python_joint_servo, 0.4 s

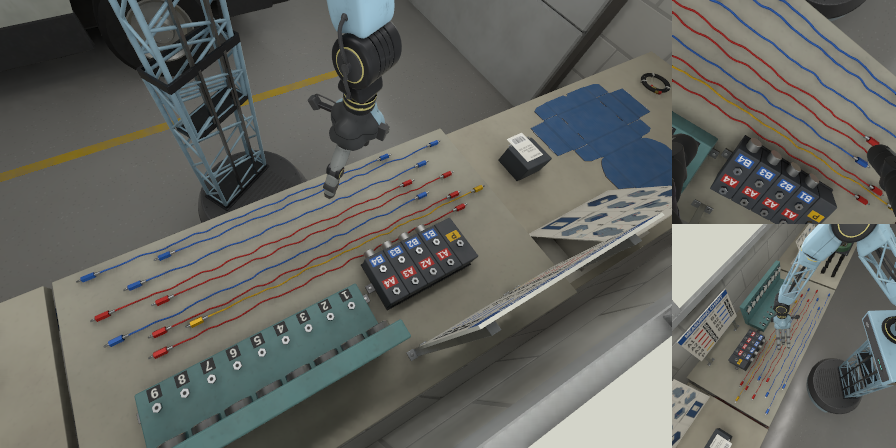R joints 21 44 5 117 -9 19 -102, 603 -164 300, 0 0 -100, -6 100 0, 148, tips 0 -87 176, 30 119 162, 0 84 179, -30 125 157. Torso joints 907. Base. Camera 796 -588 907, -19 40 -89, 84 54 6
arm.servo_j([0.360, 0.764, 0.079, 2.047, -0.163, 0.337, -1.776])
arm.gripper.move(0.148)
arm.move_thumb(0.000, -0.087, 0.176)
arm.move_index(0.030, 0.119, 0.162)
arm.move_middle(0.000, 0.084, 0.179)
arm.move_ring(-0.030, 0.125, 0.157)
torso.move(0.907)
base.move(0.000, 0.000, 0.000)

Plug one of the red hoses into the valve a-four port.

arm.servo_j([0.306, 0.842, 0.170, 1.876, -0.244, 0.470, -1.886])
arm.gripper.move(0.120)
arm.move_thumb(0.000, -0.074, 0.176)
arm.move_index(0.030, 0.124, 0.157)
arm.move_middle(0.000, 0.067, 0.178)
base.move(0.000, 0.000, 0.001)
